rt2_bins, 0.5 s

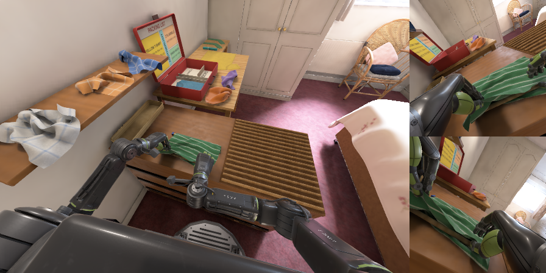R 422 107 724, 51 14 -85, 86 -8 50, 16, tips 15 31 124, 21 62 125, 4 63 125, -12 62 122, -27 64 109. L 437 274 764, 19 -22 -96, -97 10 -22, 0, tips 14 -41 125, 22 -51 126, 4 -50 125, -13 -47 122, -27 -49 109. Base. Head 12 50. Camera 96 18 1314, 63 13 -77, 21 -98 0

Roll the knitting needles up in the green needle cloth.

0 134 130 126 135 190 129 226 128 131 127 128 126 127 128 126 127 128 126 128 128 126 128 128 128 128 128 128 128 255 128 128 128 128 128 128 128 128 128 128 128 128 128 128 128 128 128 128 128 128
